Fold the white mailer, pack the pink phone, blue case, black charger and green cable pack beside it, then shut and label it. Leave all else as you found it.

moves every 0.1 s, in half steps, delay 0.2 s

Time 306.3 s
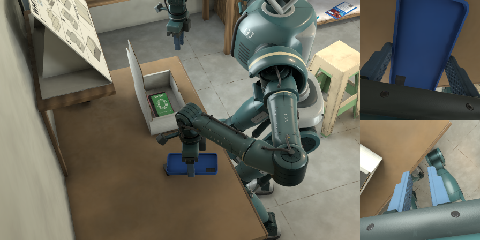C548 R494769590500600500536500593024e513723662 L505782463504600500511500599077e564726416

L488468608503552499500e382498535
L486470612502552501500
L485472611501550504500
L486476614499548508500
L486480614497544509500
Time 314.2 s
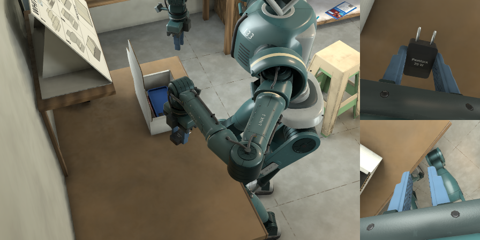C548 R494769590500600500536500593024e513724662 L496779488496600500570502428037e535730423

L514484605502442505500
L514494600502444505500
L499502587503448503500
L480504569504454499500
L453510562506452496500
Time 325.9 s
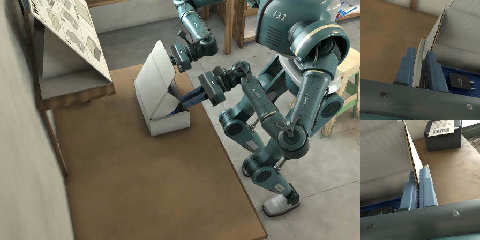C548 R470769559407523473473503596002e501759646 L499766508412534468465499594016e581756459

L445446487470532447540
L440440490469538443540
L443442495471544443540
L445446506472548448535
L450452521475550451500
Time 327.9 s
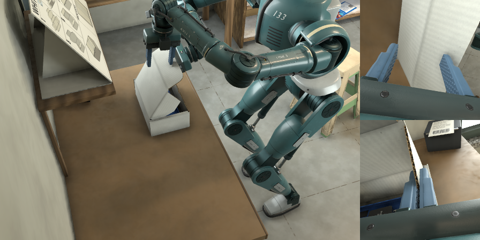C548 R470769559406522473473503596002e501759646 L480746535489599497595511529063e541714491

L497544497503500491500
L489540496501500490500
L483538494501500490493
L483532494503498492500
L486526493501498496485
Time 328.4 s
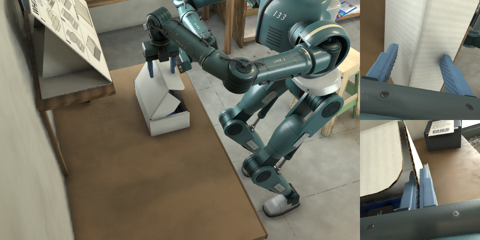C548 R470769559406522473473503596002e501759646 L480757535501600500596499529063e539720492

L487520495497500508500
L489514496493500519500
L492512497494498517500
hold
hold
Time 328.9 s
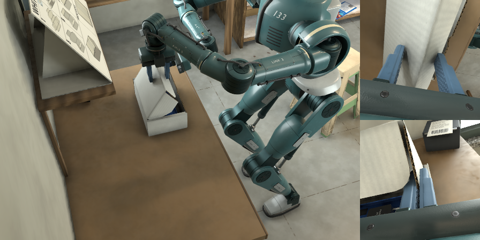C548 R470769559406523474474502596002e501759646 L478761534499600500596501528046e538722493

R500502500499500496514
R504502499 L496506499
R529494508 L498504499
R552484514 L500502500501500504500
R547482523501500496500 L504506501499500510500
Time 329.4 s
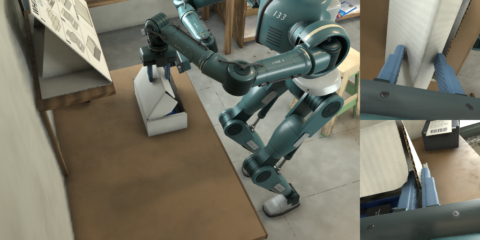C548 R470770560406524474474502597012e501759646 L478761534496600498596504529046e539722492

R526486530502500494500 L509512503495500515500
R503482552505500487500e500476549 L516522503491498526500e521506463
R483480573505500480500e504462580 L520530505489498537500e527510454
R462484586503500484500e518456606 L521538505489500543500e529518453
R446494589503502491500e532460615 L520542505486500546500
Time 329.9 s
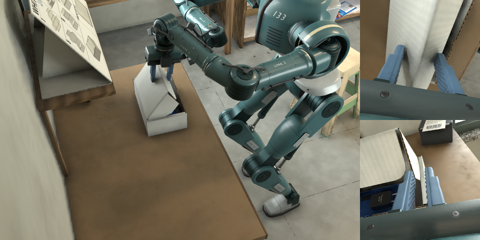C548 R479766567408530474473502596016e502758651 L480763535484599495594517528045e542723487

R444498576e535464593 L518546504486500546500
R455498556 L516544503491500537520
R472500531 L521536505503502492500
L527524507512502447520
L525518507516502436500
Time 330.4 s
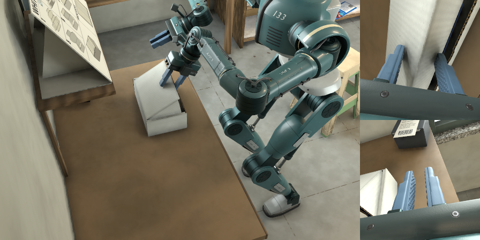C548 R467763588411538475474502597016e509748676 L485773536447583485580555524049e548728477

L519516507517502445500
L513516505515502457500
L509520503509500467500
L506520502505500479500
L502518501503500486500
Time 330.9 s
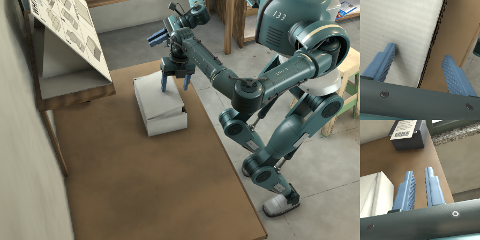C548 R466763589411538475474502597016e510748678 L491777538489599497596512527070e544730482

L500514500
L500512500
hold
L501498498
L499472497
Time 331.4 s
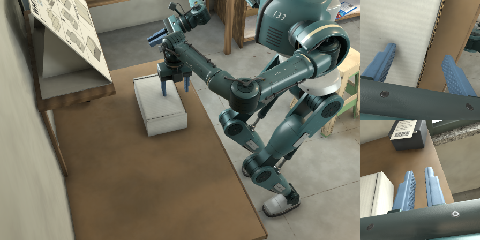C548 R466763589411537475474502597016e510748678 L491781538500600500596500527070e543732484

L494442492501500498460
L482434473500500500460
L468444453500500500460
R500500500 L452450430e503466497
L446450418e505464498
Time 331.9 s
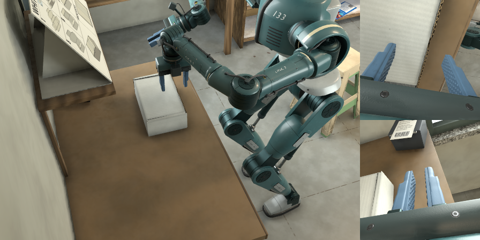C548 R466763589411537475474502597016e510748678 L490772536500600500596500527069e543728484

L452458426499500502460
L464470445499500502460
L481484470500500500460
hold
L498500499
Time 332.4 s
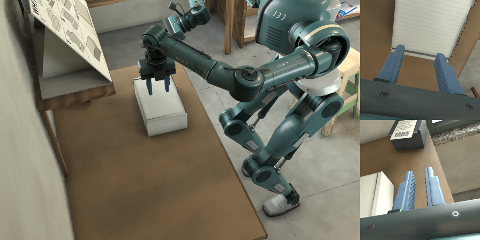C548 R466763589411538475474502597016e510748678 L477760517500600500596500527041e543720484

hold
hold
hold
R484506492511490504500
R466512482526478511500
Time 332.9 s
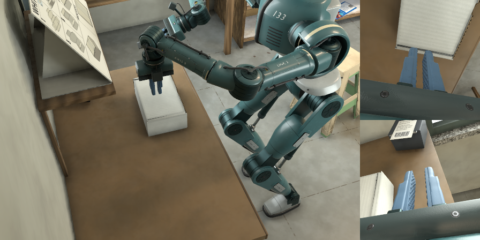C548 R466763589411537475474502597016e510748678 L477759516500600500596500527010e543720485

R450516474540470520500
R441520469548464525514
R435522467551462529500
R433522466552462533500e487484489
R435522467551462535500e485486482
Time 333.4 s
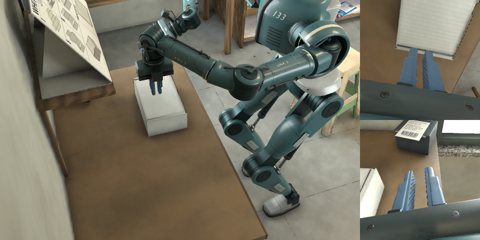C548 R456767584412534467457472586021e509746677 L477759516500600500596500527010e543720485

R435522467551464537500e484492478
R435522467549466541500e482492473
R433522466549468542500
R433522466548472544500
R437522468546474546500
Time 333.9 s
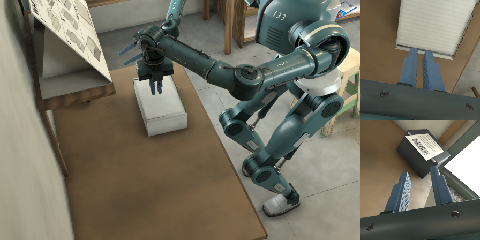C548 R437773575415525453453424544030e505743672 L477759516500600500596500527010e543720485

R449520471537478538500
R462516481528484529500
R481508489516492516500
hold
hold
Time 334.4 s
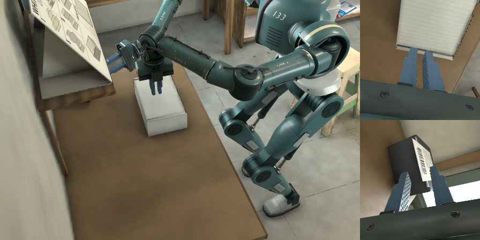C548 R422778568420515442480402502030e501746662 L477759516500600500596500527010e543720485

R500500500500500500500
R496500499
R484500490
R471502479
R466504476
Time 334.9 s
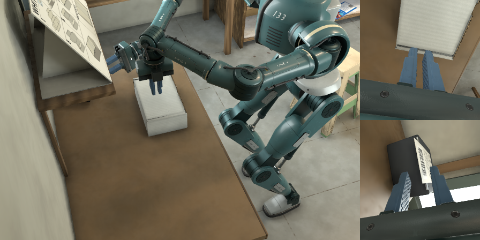C548 R421778567420514442483402500030e501746661 L477759516500600500596500527010e543720485

R471506479e489498464
R485502488e493496478
R495500496e498500493
hold
R500500500500500500470
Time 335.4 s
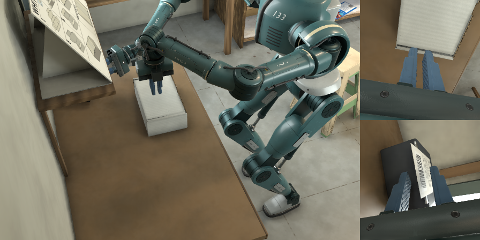C548 R414779562420514442483402500030e498747653 L477759516500600500596500527010e543720485

hold
hold
hold
hold
hold
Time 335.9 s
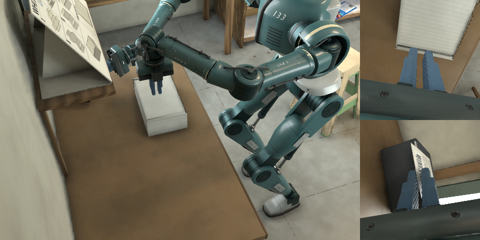C548 R414779562420514442483402500004e498747653 L477759516500600500596500527010e543720485

R500508500
R500496500
R500480500
R500460500
R502450501
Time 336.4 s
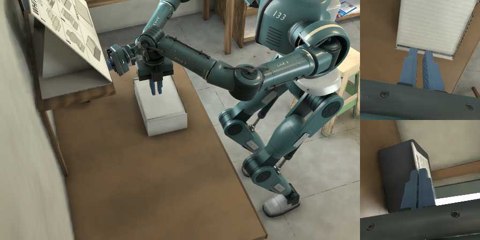C548 R414777562420514442483401500000e498746653 L477760516500600500596500527010e543720485

R499448502
R500452500
R500470500
hold
hold
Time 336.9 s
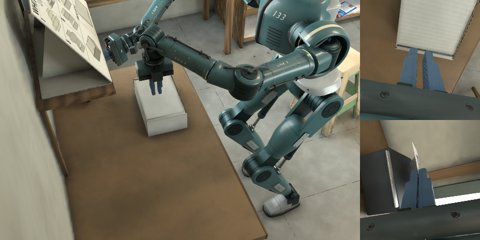C548 R414764562420514442483402500000e497737655 L477759516500600500596500527010e543720485

hold
hold
hold
R498500499
hold
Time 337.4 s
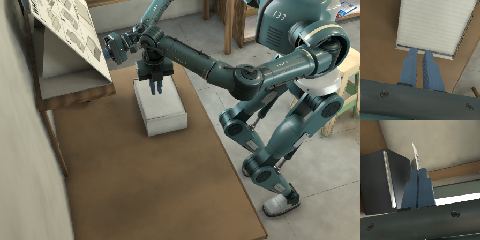C548 R414764562420514442483402500000e497736656 L477759516500600500596500527010e543720485

hold
hold
R522496493500498500500
R547490487502494501500
R572488481504492501500
R587490475502490501500e504482518
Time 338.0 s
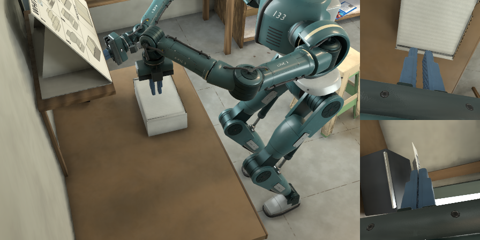C548 R416764562420514441483402500000e497736656 L477759516500600500596500527010e543720485

R595492472502490501500e504486514
R597492472502490501500e503492510
R599494471500488500500e502492507
R597496472500488500500
R595496472500488500500
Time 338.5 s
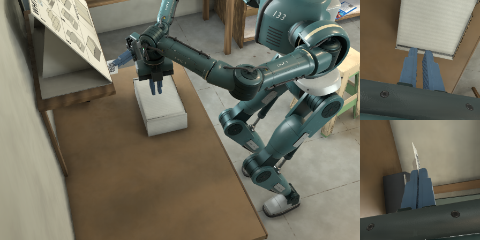C548 R439761555426515435484401496000e498732661 L477759516500600500596500527010e543720485

R597494470499488502500
R597500470497488501500
R595504472497490501500e494510481 L496502505
R586508473497490501500 L483504530
R574514477497490501500 L470508557
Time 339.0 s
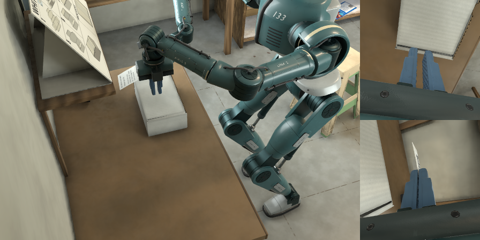C548 R465760547433514427485401495000e498733660 L477759516500600500596500527010e543720485

R544528488497494501500 L464514568497498501500
R521538495 L467518565
R513542498 L473526552
R512540502e504526495 L480536540
R511538504e503520499 L488548530
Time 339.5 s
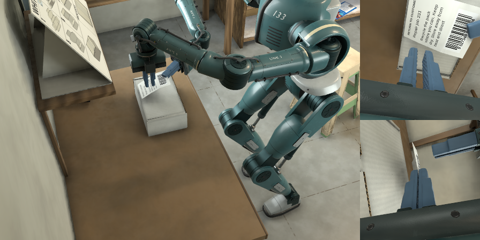C548 R481766542437512423486401496000e497740655 L469762530500600499596500528010e536720498

R509534503e503520497 L492550523
R506522502e503512499 L495532513
R502506501 L498510506
hold
hold
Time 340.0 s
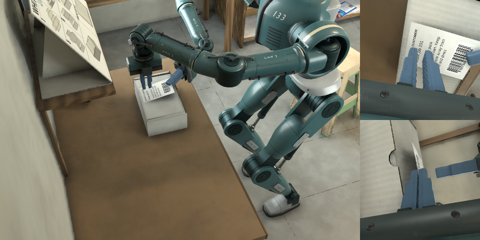C548 R484775543438512423486401496000e498746654 L466773537500600499596500528010e534726505

L502524501
L502544501503502499500
L500544500
L499528497
hold
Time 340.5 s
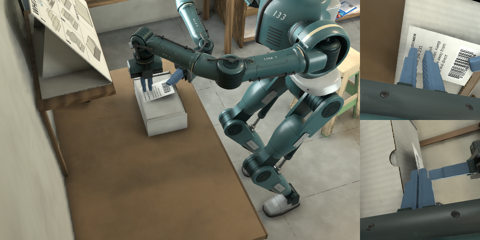C548 R484775543438512423486401496000e498745654 L467778538500600500596500527010e534728505

R500500500500500500514 L500508500
R500498500500500500510
R500496500
R498494499
R501494503
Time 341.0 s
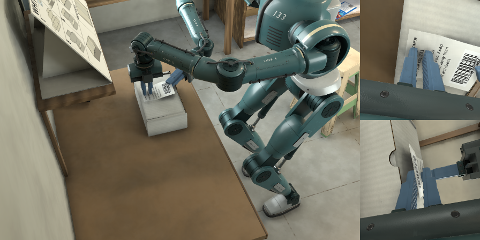C548 R484775543438512423486401496010e498745654 L466781537500600500596500527010e534730505

R513494517
R522494533
R521496543
R513494547
R501490558e521482560
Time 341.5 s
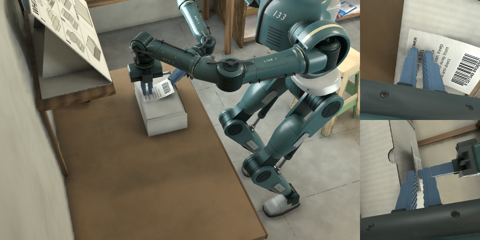C548 R487773547438512423486401496010e499745658 L466781537500600500596500527010e534730505

R491490569e531474576
R488490564
R491492550
R495496526
hold
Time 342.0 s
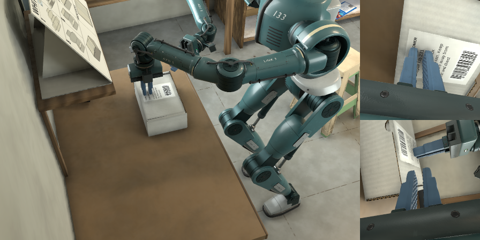C548 R487770563438512423486401496010e506741675 L466781537500600500596500527010e534730505

hold
hold
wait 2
R497502501
hold
hold
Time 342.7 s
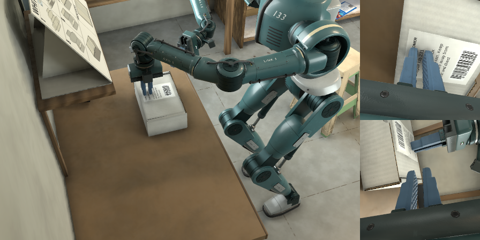C548 R487770566438512423487401496010e509740679 L466781537500600500596500527010e534730505

hold
L504492501e502488494
L511480504
L535480510
L554492515
L541506510
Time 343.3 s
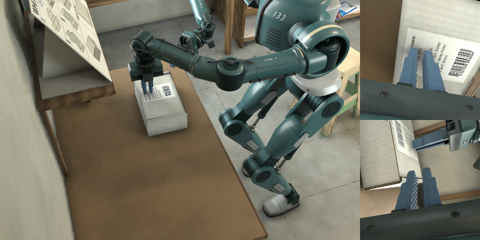C548 R486770566438512423486401496010e509740679 L467779538500600500596500527010e534728503

L518516504
L504520501
L502520501
L502512501
L502506501
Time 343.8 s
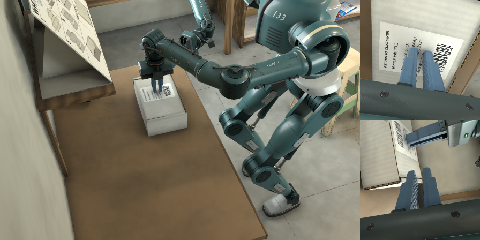C548 R486770566438512423486401496010e509740679 L475780540500600500596500527010e537730497

L504492501
L513478505
L535478510
L554492515
L541508510
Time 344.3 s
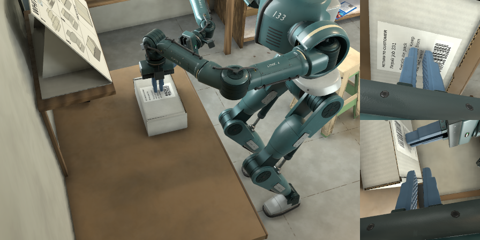C548 R486770566438512423486401496010e509740679 L477779540500600500596500527010e537730496

L515516505
L503522503
L502522501
hold
L500508500
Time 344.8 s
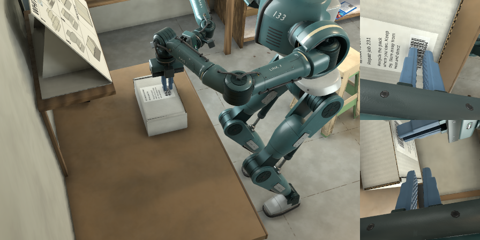C548 R486770566438512423486401496010e509740679 L485780543500600500596500527010e539732491

hold
hold
R492484518500500500540 L500482500e501480498
R484466539498500499540 L501458498e497470501
R482458551498500499540 L504442495
R485460550500500500540 L510444489500500500540
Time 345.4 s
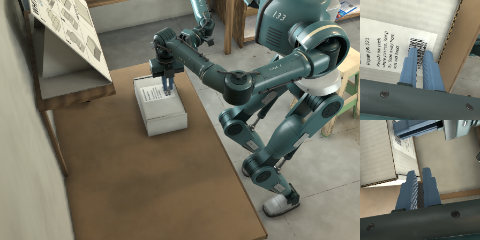C548 R485768569437512423487401496010e510739681 L485779542500600500596500527010e539731491

R483460549500500500540 L520450473500498500540
R481460548500500500540 L532456456500498500540
R482460547500500500534 L543458437500500500540
R485462543 L553458421500502500540e555470428
R490476528 L559460417500500500538e564462427
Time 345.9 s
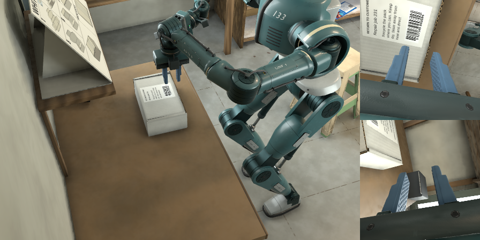C548 R481757583437512423486401496040e524731696 L490765535500600500596500528038e542724486

L557460420e568470433
L546468434e555478451
L535476449e546476465
L520488473e527478482
L507496492
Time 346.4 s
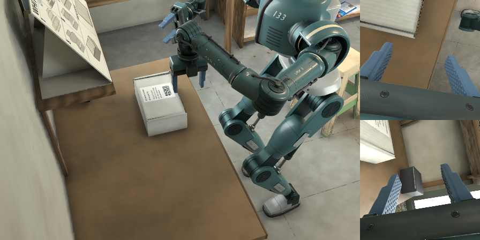C548 R479753587438512423486401496060e532730701 L504755515499600501596501527080e558717468

hold
hold
hold
hold
hold
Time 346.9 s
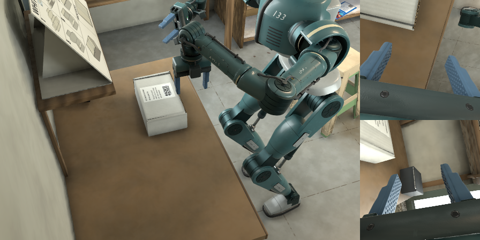C548 R479753587438512423486401496060e532729701 L505754513500600500596500528080e562714465

hold
hold
hold
hold
hold
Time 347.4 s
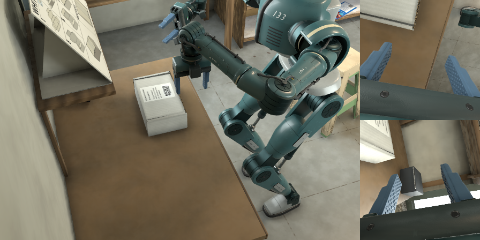C548 R479753587438512423486401496060e532729701 L505754513500600500596500528080e562714465

done
